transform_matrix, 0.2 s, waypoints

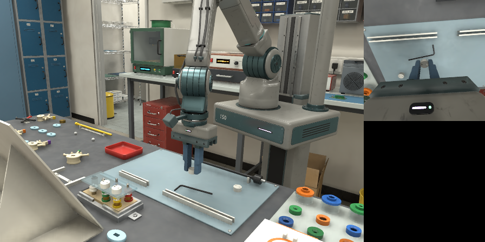R 490 165 64, 0 0 -100, 31 -95 0, 21. Camera 922 724 385, -56 -79 -27, -82 57 2
matrix: 0.951 0.310 0.001 0.490 0.310 -0.951 -0.003 0.165 0.001 0.003 -1.000 0.064; gripper: 0.021

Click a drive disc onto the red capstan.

matrix: 0.953 0.302 0.004 0.539 0.302 -0.953 -0.004 0.160 0.003 0.005 -1.000 0.070; gripper: 0.000
